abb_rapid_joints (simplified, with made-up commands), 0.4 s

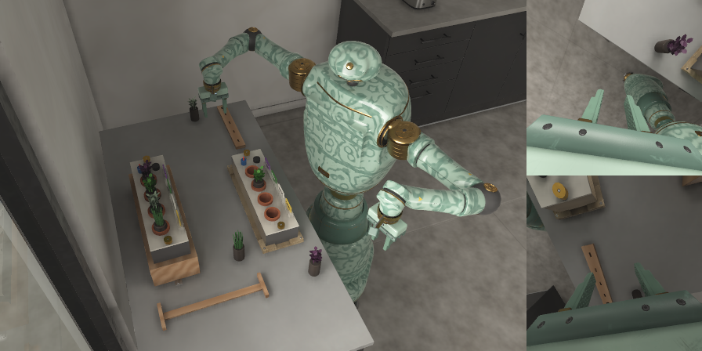R joints 89 97 -78 121 -124 115 -84, 324 -463 203, 0 1 -100, 94 -35 -1, 70. L joints 82 90 -62 126 144 -128 -100, 330 408 242, -1 0 -100, -5 -100 0, 38. Torso joints 352. Base. Camera 1163 839 1438, -44 -53 -72, -77 64 0
T_ROB_R: MoveAbsJ [89.4,96.9,-77.9,120.7,-124.4,115.5,-83.8], v10, fine, tool0;
T_ROB_R: g_MoveTo 69.5;
T_ROB_L: MoveAbsJ [82.2,89.6,-61.6,125.8,144.2,-127.9,-100.2], v10, fine, tool0;
T_ROB_L: g_MoveTo 37.7;
Set_torso [351.5];
Set_base [0.0,0.0,0.0];

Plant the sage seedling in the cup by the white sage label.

T_ROB_R: MoveAbsJ [88.1,102.9,-80.7,105.6,-124.0,111.1,-102.6], v300, fine, tool0;
T_ROB_L: MoveAbsJ [82.2,89.6,-61.6,125.8,144.1,-128.0,-100.1], v10, fine, tool0;
